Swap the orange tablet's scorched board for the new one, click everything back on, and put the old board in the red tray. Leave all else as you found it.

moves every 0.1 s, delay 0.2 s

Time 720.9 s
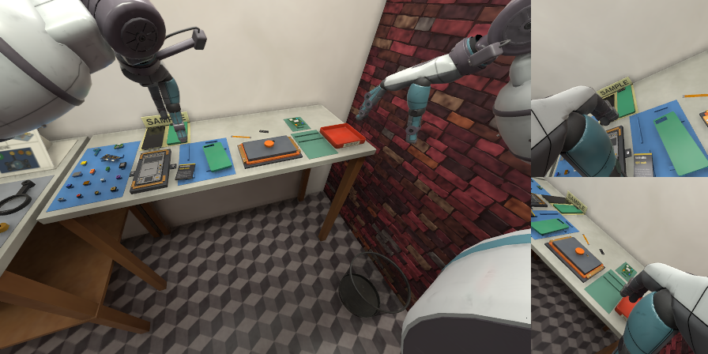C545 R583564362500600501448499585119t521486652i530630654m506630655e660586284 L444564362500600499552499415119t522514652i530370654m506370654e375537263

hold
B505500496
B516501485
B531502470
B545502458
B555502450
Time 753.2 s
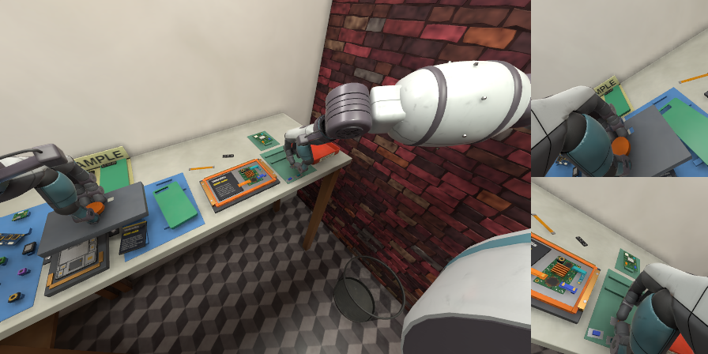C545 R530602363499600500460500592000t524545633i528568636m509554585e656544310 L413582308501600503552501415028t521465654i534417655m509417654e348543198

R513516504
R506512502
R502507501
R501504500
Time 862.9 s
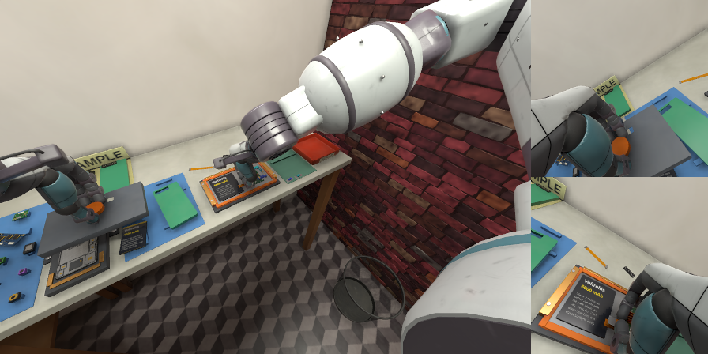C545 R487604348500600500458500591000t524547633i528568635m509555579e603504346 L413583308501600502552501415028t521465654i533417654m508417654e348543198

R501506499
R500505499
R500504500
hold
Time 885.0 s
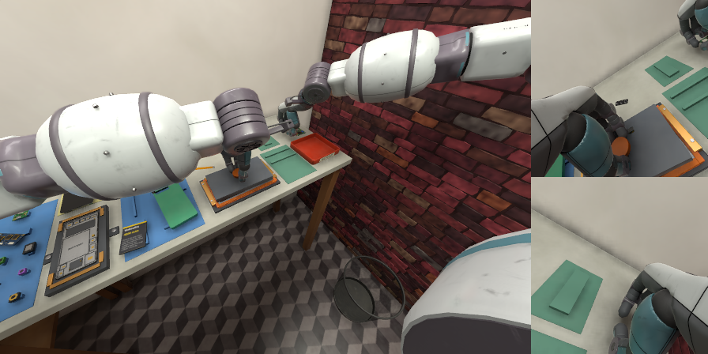C545 R525605419500600500458500591003t524541633i527575635m508555593e629516334 L483598351501600503551502414028t521465653i534418654m509417655e391549278

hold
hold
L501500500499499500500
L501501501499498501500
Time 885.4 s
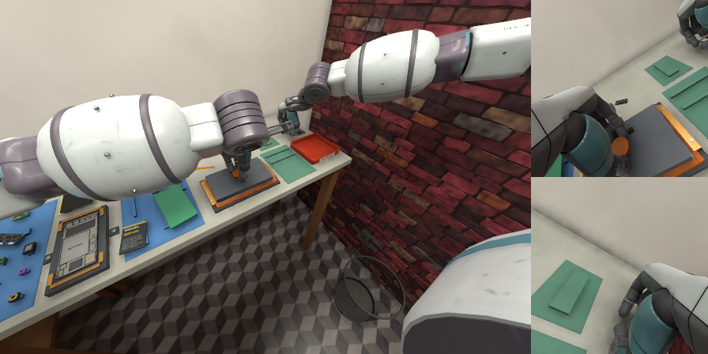C545 R525605419500600500458500591003t524541633i527575635m508555593e629516334 L483598350501600503551502414028t521465653i534418654m509417655e391549278

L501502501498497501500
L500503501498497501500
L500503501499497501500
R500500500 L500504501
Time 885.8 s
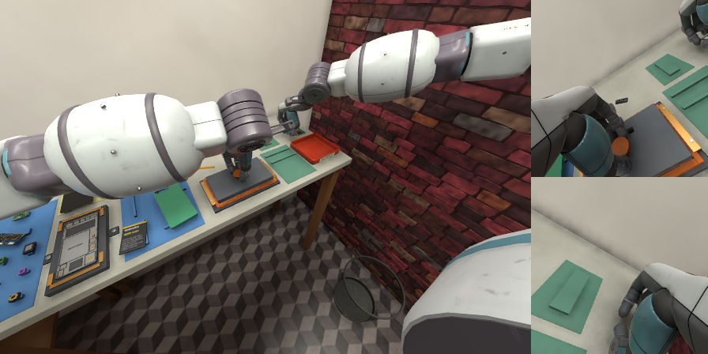C545 R525605419500600500458500591003t524541633i527575635m508555593e629516334 L484598351500600501554500416028t522465653i534418654m509417655e393549280

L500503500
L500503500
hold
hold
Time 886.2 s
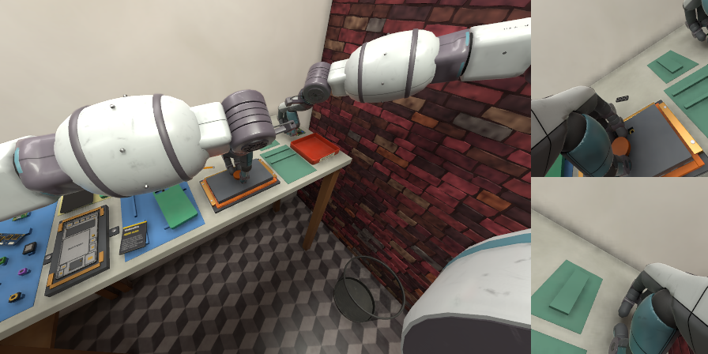C545 R525604419500600500458500591003t524541633i527575635m508555593e629516335 L484599351499600500556500417028t521465653i534418654m509417655e394550280

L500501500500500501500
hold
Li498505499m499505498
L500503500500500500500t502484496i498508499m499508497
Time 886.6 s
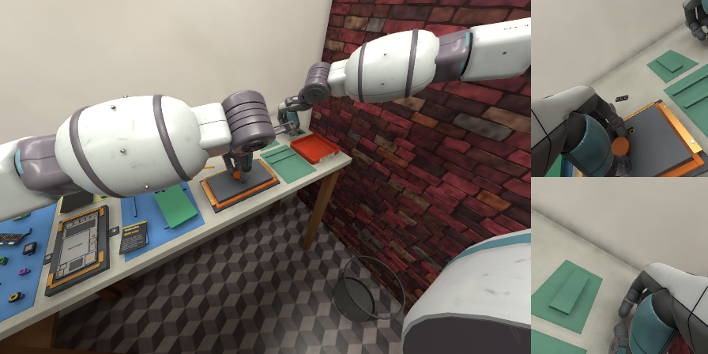C545 R525605419500600500458500591003t524541633i527575635m508555593e629516335 L484600351499600500556500417028t521465653i534417654m509417655e394550281

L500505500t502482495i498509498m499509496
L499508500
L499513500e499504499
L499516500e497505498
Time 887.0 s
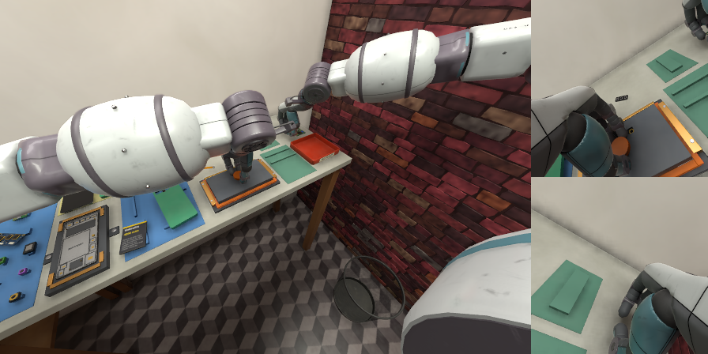C544 R525604419500600500458500591003t524541633i527575635m508555593e629516335 L484600351500600500556500417027t521465653i533418654m508418654e394550281

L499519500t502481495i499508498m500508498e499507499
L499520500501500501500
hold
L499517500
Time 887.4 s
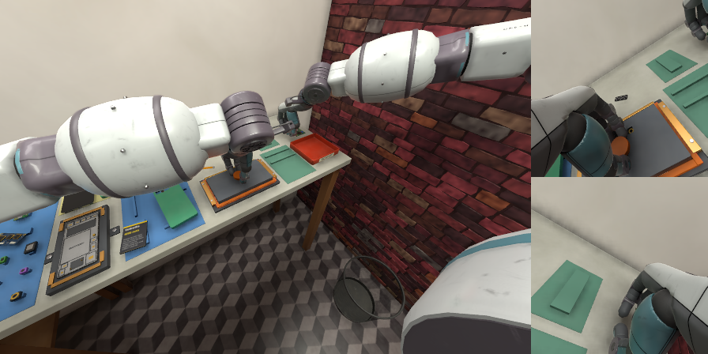C544 R525604419500600500458500591003t524541633i527575635m508555593e628516335 L484600352501600500556500417027t521464653i533417654m508417654e393550281

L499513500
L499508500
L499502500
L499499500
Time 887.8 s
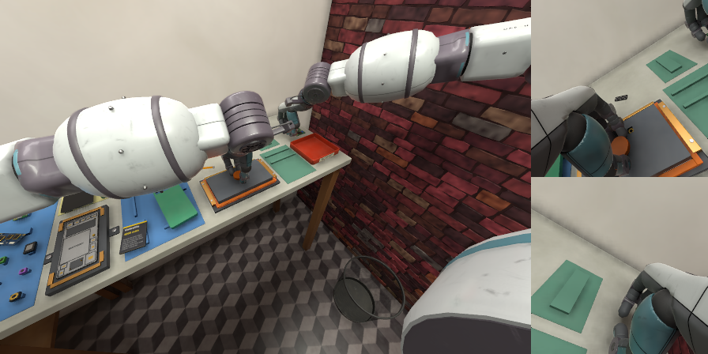C544 R525604419500600500458500591003t524541633i527575635m508555593e629516335 L484600351501600500555500417027t521464653i534417654m508417654e393550280

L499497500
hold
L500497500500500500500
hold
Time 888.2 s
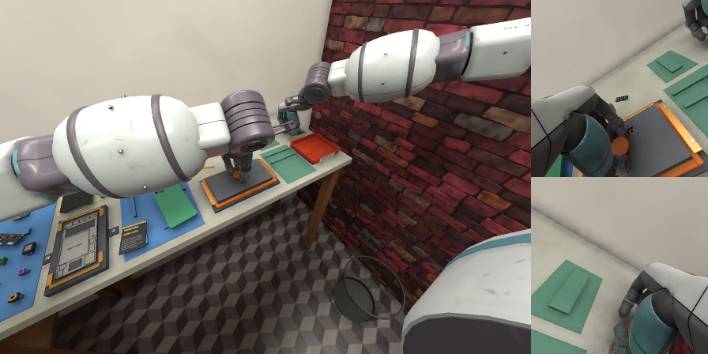C545 R525604419500600500458500591003t524541633i527575635m508555593e629516334 L483600351500600500555501417027t521464653i534417654m508417655e393550280

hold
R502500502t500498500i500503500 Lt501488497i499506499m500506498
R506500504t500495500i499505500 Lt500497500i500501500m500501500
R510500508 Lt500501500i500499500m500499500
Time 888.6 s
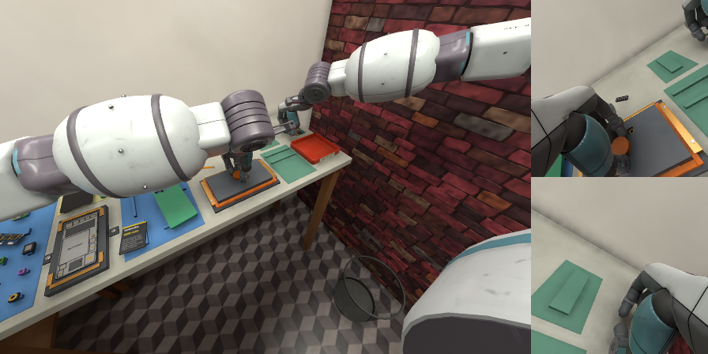C545 R525604419500600500458500591003t524541633i527575635m508555593e629516334 L484599351500600500555500417027t521464653i534417655m508417655e393550280

R514501511 L500497500
R518501514 L500493500i500499500m500499500
R520501516 L500489499t500500499i500499500e499489500
R519501516 L498484496t500504500i500496500m500496500e497476499
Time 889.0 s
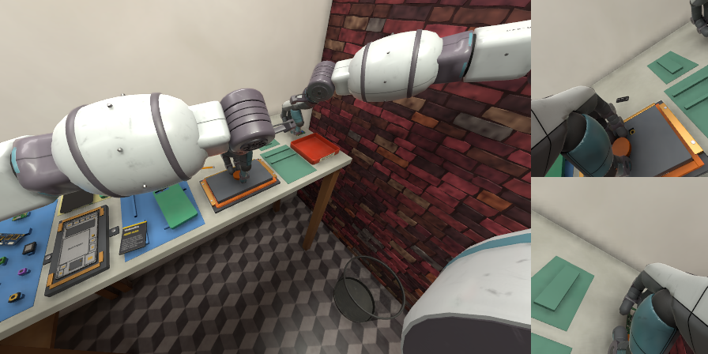C545 R531605424500600500458500591010t524537633i526580635m508555593e631517333 L483598351500600500556500417030t521466653i534415655m508416655e393549280

R517501513 L495479493t500509500i500493500m500493500e494467496
R512501509500500499500 L489474487t500511501i500490500m500491500e488471490
R507500506 L484471481500500500500t500512500i500489500m501490499e484474485
L480472475t500509500e480465479
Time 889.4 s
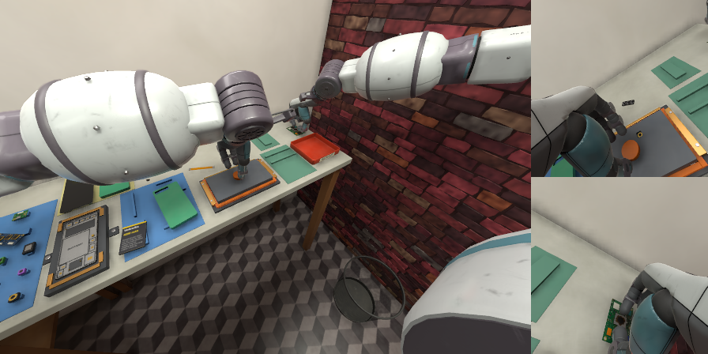C545 R538605430500600500458500591010t524537633i526580635m508555593e632518332 L481589348499600501556501417044t521473653i534408655m508409655e390538278

L478472472500500501500i500497500e478463475
R500499500 L480475474e479477476
L483480478500500500500e482488479
L488487485
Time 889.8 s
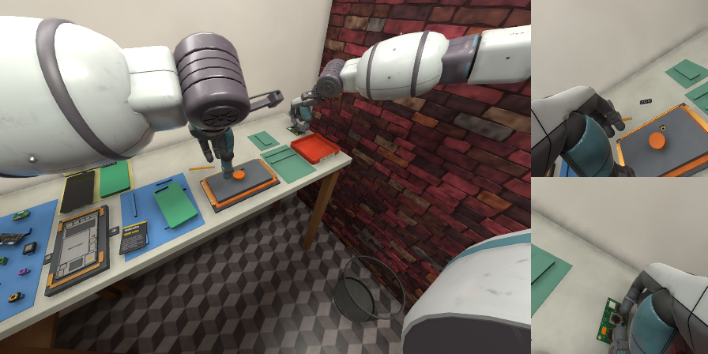C544 R538605430500600500458500591010t524537633i526580635m508555593e632518333 L472577337499600502555502417060t521482653i534401655m509402654e381525269

L492492492
L496496496
hold
hold
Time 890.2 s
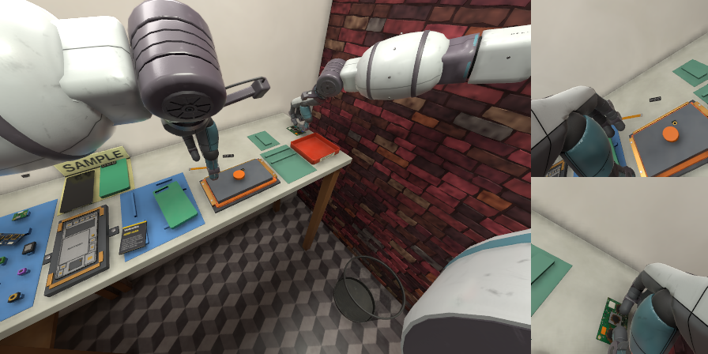C545 R538605430500600500458500591010t524537633i526580635m508555593e632518332 L468573332499600502555502417060t521482653i534401655m509402654e377523264

hold
R499501502500499500500
R498503504
R496505505
R496507506
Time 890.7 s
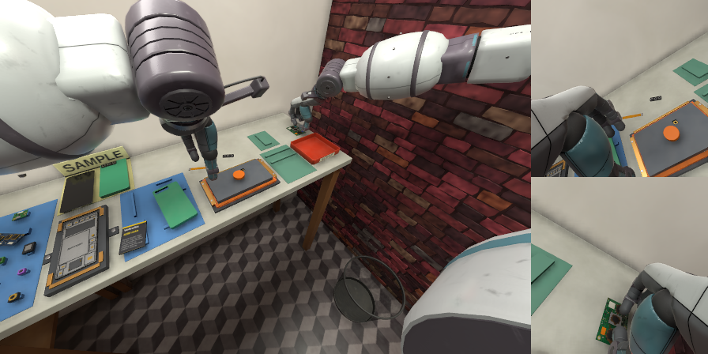C545 R538605431500600500457500590010t524537633i526580635m508555593e631518333 L468573332499600501555502417060t521482653i534401655m509402654e377523264

R497508505
R498508503
R499506501
R500503501
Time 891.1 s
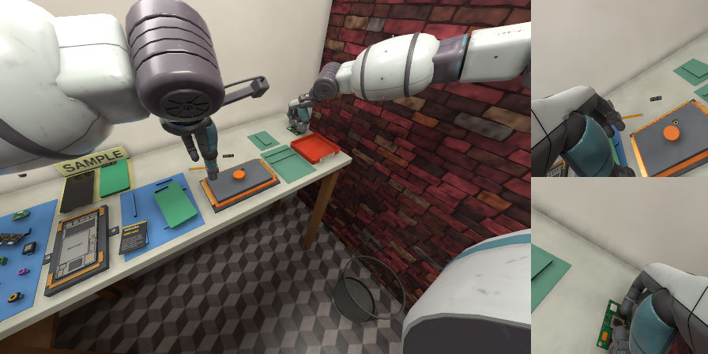C545 R537609433501600500457501590010t524537633i526580635m508555593e628517335 L468573332499600501555502417060t521482653i534401655m509402654e378523264

hold
R500500500
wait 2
Rt500503500i500498500
Rt500506500i501495500
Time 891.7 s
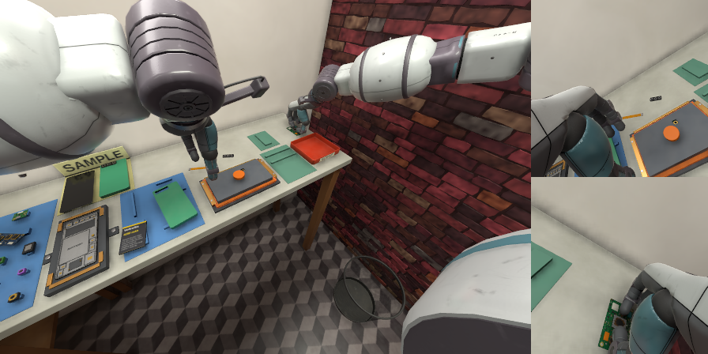C545 R537609433500600500457500590010t524537633i526580635m508555593e628518335 L468573332499600501555502417060t521482653i534401655m509402654e378523264

hold
Ri501495500
Rt500498500i500499500
Rt500502498i500496498m500500499
Rt501506496i501493496m500499496
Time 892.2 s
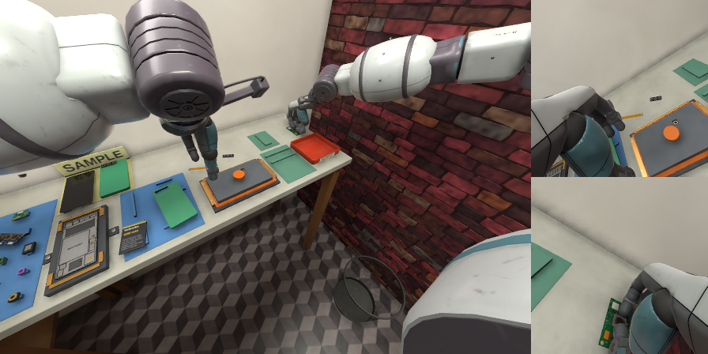C545 R537609433500600500457500590004t524541634i527576636m508555593e628518336 L468573332499600501555502417060t521482653i534401655m509402654e378523264

Rt501510496i502489495
Rm500500496
R500498500m501500496
R500496499t501511495m501500496
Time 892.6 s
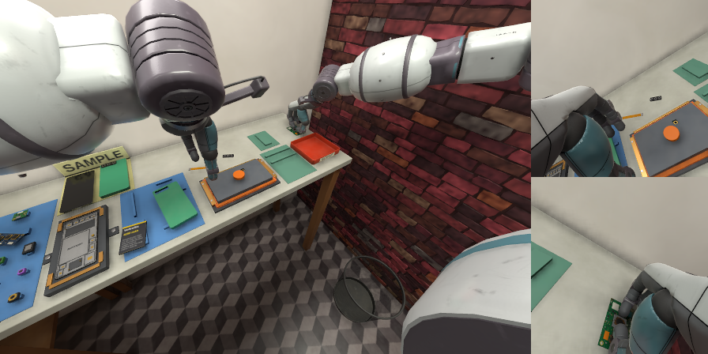C545 R537609433500600500457500590004t524540633i527575636m508554589e628518335 L468573332499600501555502417060t521482653i534401655m509402654e378523264

R501490496m500500496
R503485493m500500496
R505483485
R508484476m500500496
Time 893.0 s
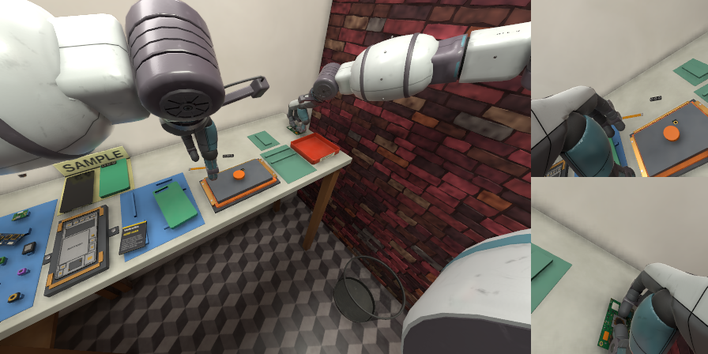C545 R537606432500600500457500590004t524540634i527575636m509554584e630517334 L468573332499600501555502417060t521482653i534401655m509402654e378523264

R512489466
R515494459 L501500500
R516499455m500502499
R516501454
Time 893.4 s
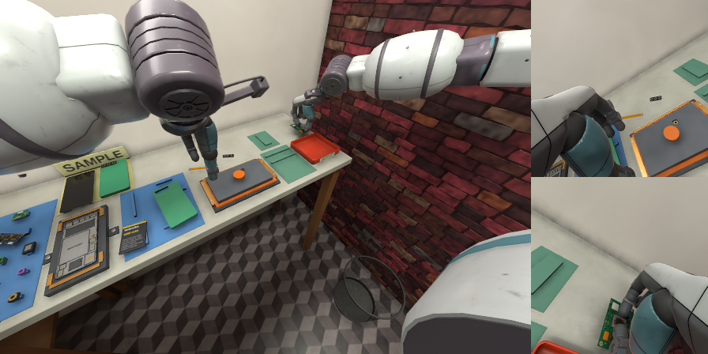C545 R540601423500600501457500590004t524540634i527575636m509554580e639521327 L468573332499600501555502417060t521482653i534401655m509402654e378523264

R515502458
R512501465
R509501475
R505501485
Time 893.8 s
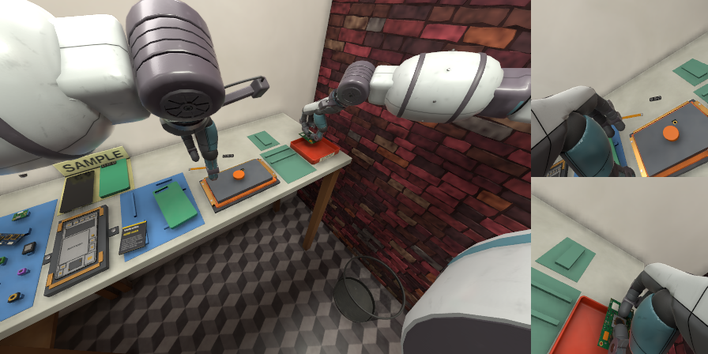C545 R547601404500600501457499590005t524540634i527575636m509556579e653538314 L469573332499600501555502417060t521482653i534401655m509402654e378523264

R503501493
R501500498499500500500
hold
hold
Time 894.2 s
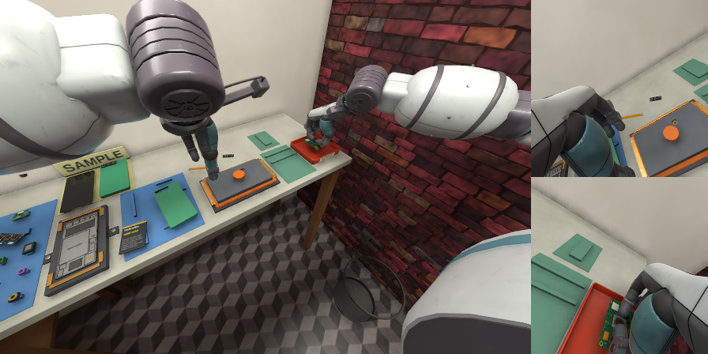C545 R550601396500600501457500590005t524540634i527575636m509556579e657547308 L469573332499600501555502417060t521482653i534401655m509402654e378523264

R499502500
R499506500
R498510500
R498514499
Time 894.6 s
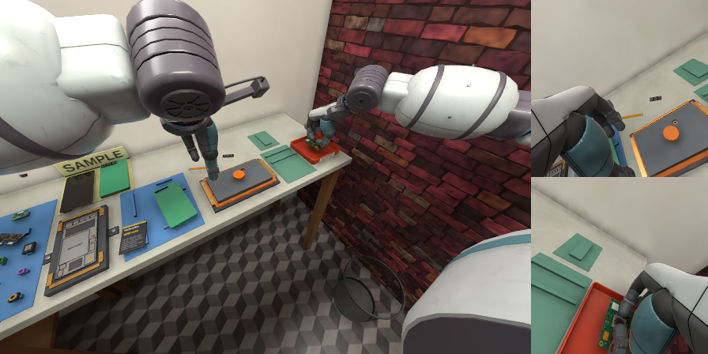C545 R550601396500600500457500591005t524540634i527575636m509556579e657547308 L469573332499600501555502417060t521482653i534401655m509402654e378523264

R499514499
R500512500
R500508500
R500504500
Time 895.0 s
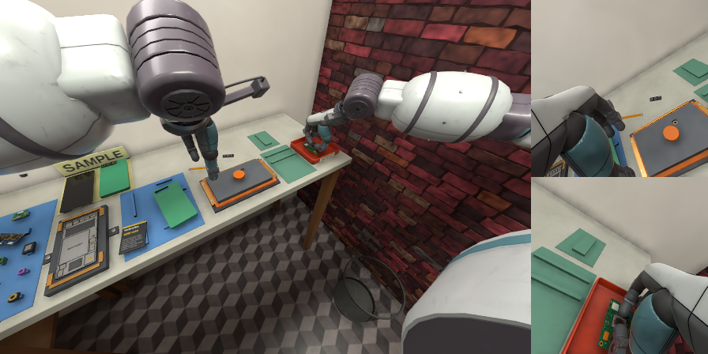C545 R549607396500600500458500591005t524540634i527575636m509556579e657546308 L469573332499600501555502417060t521482653i534401655m509402654e378523264

hold
R500501500
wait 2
Rt501506498i501495498
Rt500499500i500499500
Ri500501500
hold
Rt500498500i500502500
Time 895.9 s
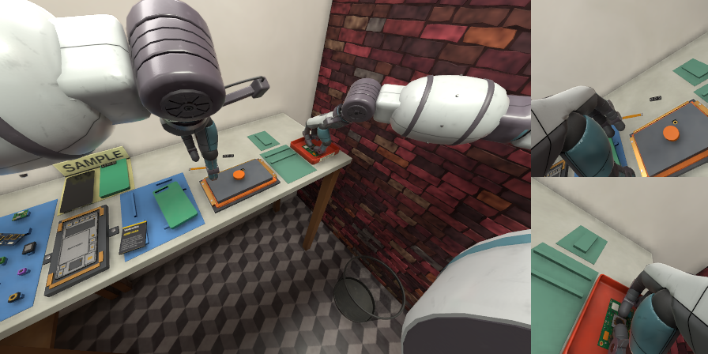C545 R549608396500600500458500591005t524540633i527575636m509556579e657546308 L469573332499600501555502417060t521482653i534401655m509402654e378523264

R500500500t500496500i499505500m500499504
hold
Rt500498500
Ri500502500
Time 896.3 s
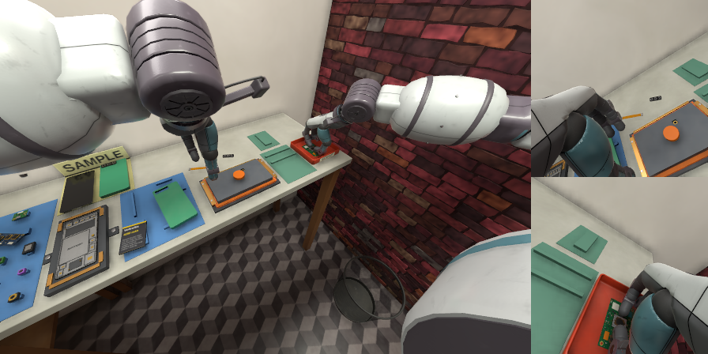C545 R549609396500600500457500591010t524537633i526578636m509555581e657546308 L469573332499600501555502417060t521482653i534401655m509402654e378523264

hold
R500498500
R500495500
R500489500m500499504
R500482500i500499500m500499506
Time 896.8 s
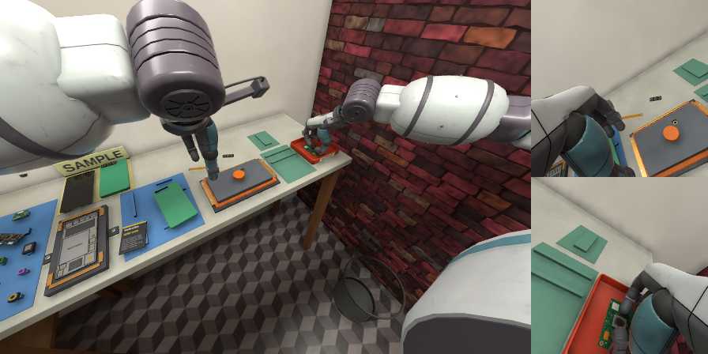C545 R549608396500600500458500591012t524536633i526581636m509555583e657546308 L469573332499600501555502417060t521482653i534401655m509402654e378523264

R501475498m500500507
R503468495m500500506e502502497
R505462492e504504494
R508460487t500501500
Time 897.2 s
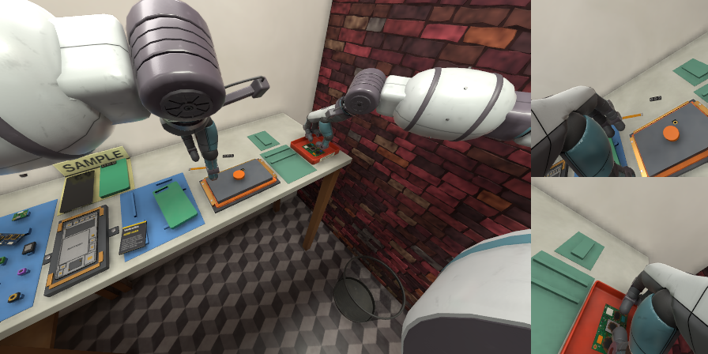C545 R550599395500600500457500591011t524536633i526580636m509554590e658547307 L469573332499600501555502417060t521482653i534401655m509402654e378523264

R509461485m500500501
R509466485
R507475488
R505483492
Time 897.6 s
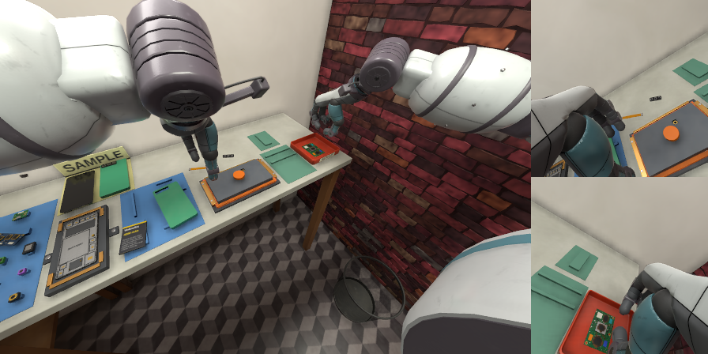C545 R552585391500600501458499591011t524536633i526580636m509554592e659551304 L468573332499600501555502417060t521482653i534401655m509402654e378523264

R503491495
R501497498
hold
hold
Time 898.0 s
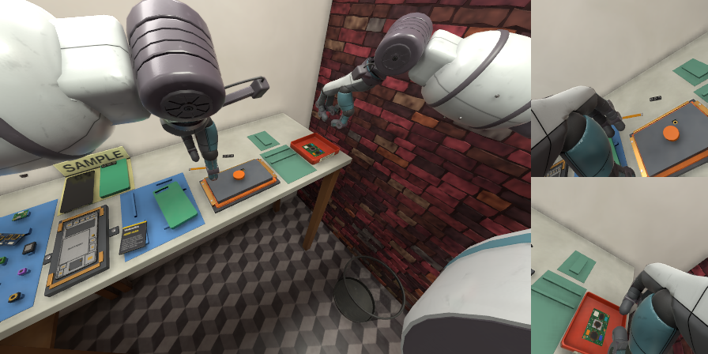C545 R555576386500600500457500591010t524536633i526580636m509554593e660554303 L469573332499600501555502417060t521482653i534401655m509402654e378523264

R500500500
hold
hold
hold
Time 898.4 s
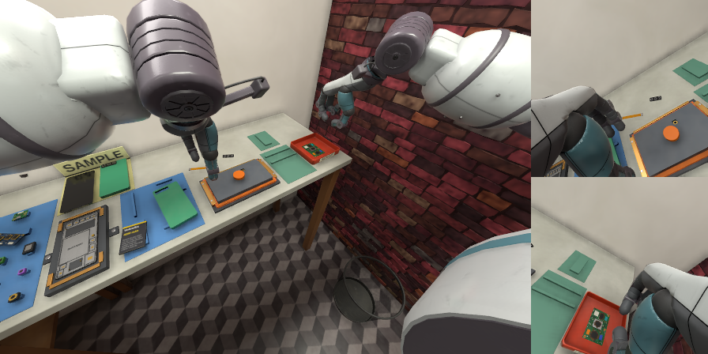C545 R555576386500600500457500590010t524536633i526580636m509554593e660554303 L469573332499600501555502417060t521482653i534401655m509402654e378523264

hold
hold
hold
hold
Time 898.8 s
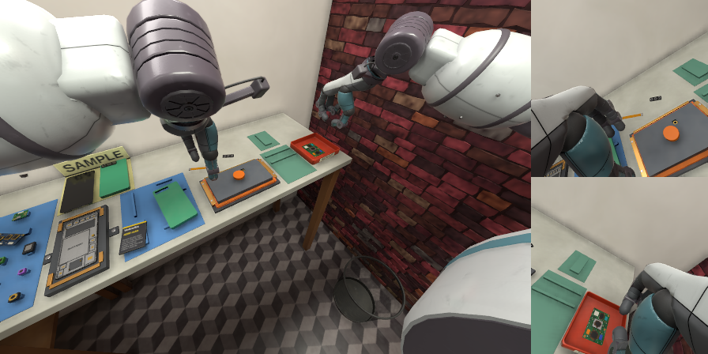C545 R555576386500600500457500590010t524536633i526580636m509554593e660554303 L469573332499600501555502417060t521482653i534401655m509402654e378523264

hold
hold
hold
hold
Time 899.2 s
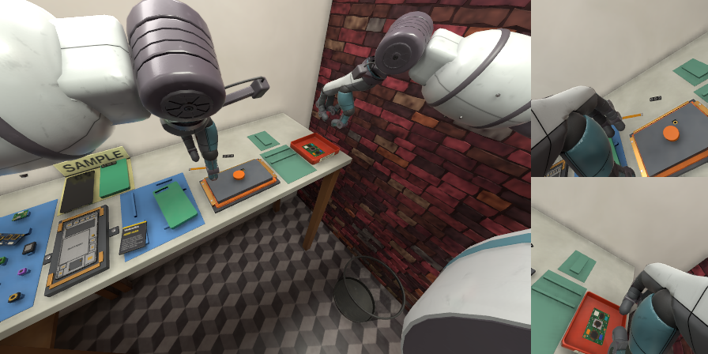C545 R555576386500600500457500590010t524536633i526580636m509554593e660554303 L469573332499600501555502417060t521482653i534401655m509402654e378523264

done
